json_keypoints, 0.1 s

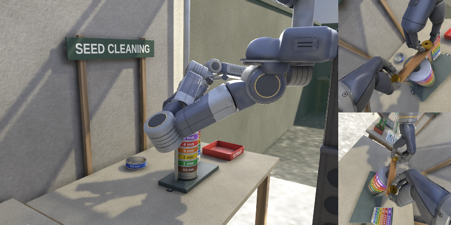R 453 -90 275, 0 0 -100, 28 96 0, 21, tips 16 31 124, 21 68 126, 3 65 125, -12 61 121, -28 62 109. L 453 57 275, 0 0 -100, -96 28 0, 19, tips 16 -29 124, 21 -62 126, 4 -64 126, -12 -56 121, -28 -58 109. Base. Camera -150 999 561, 55 -81 -21, -83 -56 0
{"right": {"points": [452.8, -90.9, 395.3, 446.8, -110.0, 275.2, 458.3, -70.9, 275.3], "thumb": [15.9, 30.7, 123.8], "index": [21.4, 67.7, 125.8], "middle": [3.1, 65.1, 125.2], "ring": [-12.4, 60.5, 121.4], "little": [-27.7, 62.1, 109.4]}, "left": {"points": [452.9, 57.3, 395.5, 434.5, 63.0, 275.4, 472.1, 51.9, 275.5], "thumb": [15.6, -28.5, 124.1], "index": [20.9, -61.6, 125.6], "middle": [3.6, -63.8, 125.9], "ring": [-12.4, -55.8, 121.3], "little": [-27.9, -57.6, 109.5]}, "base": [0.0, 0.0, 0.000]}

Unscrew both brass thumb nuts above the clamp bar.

{"right": {"points": [452.3, -89.8, 395.4, 453.7, -102.8, 275.4, 450.1, -77.2, 275.4], "thumb": [16.8, 47.1, 118.9], "index": [20.4, 54.2, 121.8], "middle": [4.1, 57.6, 122.2], "ring": [-12.5, 60.4, 121.4], "little": [-27.6, 62.8, 109.4]}, "left": {"points": [454.4, 58.5, 394.8, 441.7, 56.9, 274.9, 465.4, 60.1, 274.7], "thumb": [16.0, -47.0, 118.6], "index": [20.0, -48.6, 121.4], "middle": [4.2, -52.7, 121.8], "ring": [-12.4, -55.8, 121.4], "little": [-27.9, -57.5, 109.5]}, "base": [-0.1, 0.0, 0.000]}
